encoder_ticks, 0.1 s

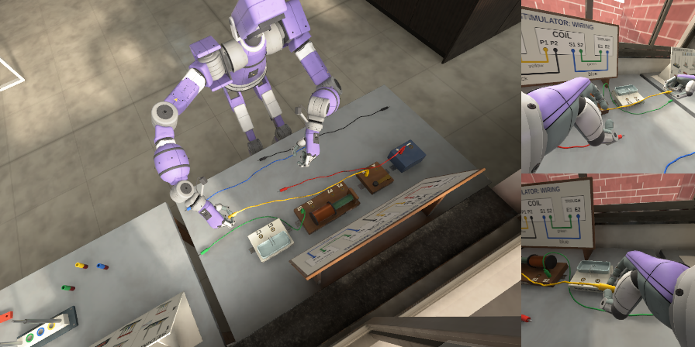R joints 135 61 -129 59 -19 39 160, 638 -403 125, 7 59 -81, 99 -11 0, 1, tips 18 34 106, 19 56 108, 7 45 62, -10 42 56. L joints 81 12 -37 100 44 -74 59, 578 -86 182, -8 -67 -74, -99 12 0, 14, tips 17 -27 107, 18 -67 108, 6 -44 74, -10 -40 66. Torso joints 355. Base. Camera 1053 -364 1158, -45 12 -88, 46 88 -12
3584,2739,580,2719,1827,2496,3869,1,18,34,106,19,56,108,7,45,62,-10,42,56,2968,2190,1624,3183,2545,1201,2720,14,17,-27,107,18,-67,108,6,-44,74,-10,-40,66,355,0,0,2048

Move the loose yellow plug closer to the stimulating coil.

3578,2740,585,2702,1831,2507,3863,0,19,43,102,20,47,103,7,45,62,-10,42,56,2968,2190,1624,3184,2545,1201,2720,14,17,-26,107,18,-67,108,6,-44,74,-10,-40,65,355,0,0,2048
